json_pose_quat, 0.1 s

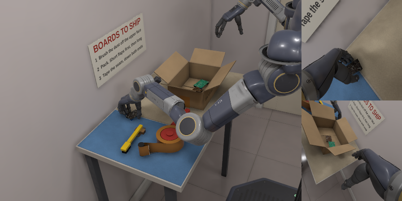R 401 -396 216, 0 0 -100, 82 57 0, 96, tips 15 -12 123, 21 106 124, 4 106 125, -13 107 122, -28 104 102. L 662 153 15, 1 0 -100, -96 26 -1, 54, tips 15 -12 124, 21 -81 126, 4 -81 125, -12 -82 122, -27 -84 109. Base. Camera 14 971 788, 46 -69 -57, -86 -50 -9
{"right": {"position": [0.401, -0.396, 0.216], "rotation": [0.001, 0.462, 0.887, 0.000], "gripper": 0.096, "thumb": [0.015, -0.012, 0.123], "index": [0.021, 0.106, 0.124], "middle": [0.004, 0.106, 0.125], "ring": [-0.013, 0.107, 0.122], "little": [-0.028, 0.104, 0.102]}, "left": {"position": [0.662, 0.153, 0.015], "rotation": [0.005, -0.607, 0.795, -0.003], "gripper": 0.054, "thumb": [0.015, -0.012, 0.124], "index": [0.021, -0.081, 0.126], "middle": [0.004, -0.081, 0.125], "ring": [-0.012, -0.082, 0.122], "little": [-0.027, -0.084, 0.109]}, "base": [0.000, 0.000, 0.000]}

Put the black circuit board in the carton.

{"right": {"position": [0.402, -0.395, 0.216], "rotation": [0.001, 0.462, 0.887, -0.001]}, "left": {"position": [0.662, 0.154, 0.011], "rotation": [0.005, -0.607, 0.795, -0.004], "thumb": [0.015, -0.013, 0.125]}}
